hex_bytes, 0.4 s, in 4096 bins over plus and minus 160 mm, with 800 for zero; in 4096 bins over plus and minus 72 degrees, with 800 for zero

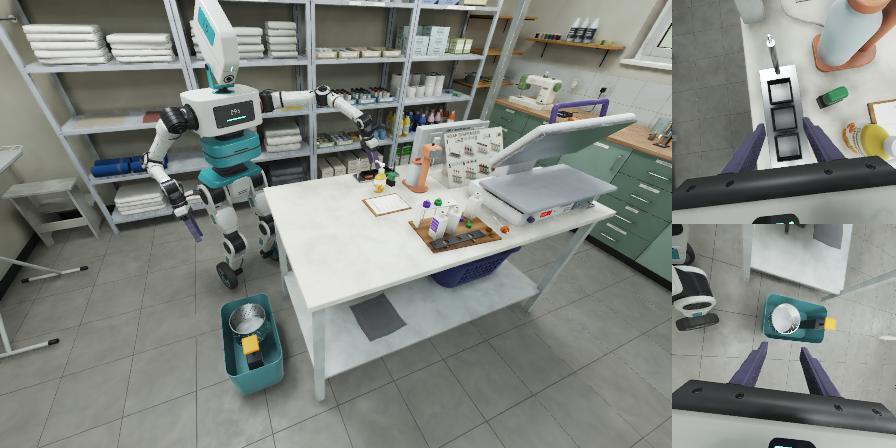R -629 881 1022, 31 93 -20, 34 -31 -89, 60. L 233 678 1435, 32 94 13, 37 0 -93, 69. Base. Camera 1610, 2 61 79, 100 -3 0

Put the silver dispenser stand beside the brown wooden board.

8008008008008008008868118029BB800800800756800800800
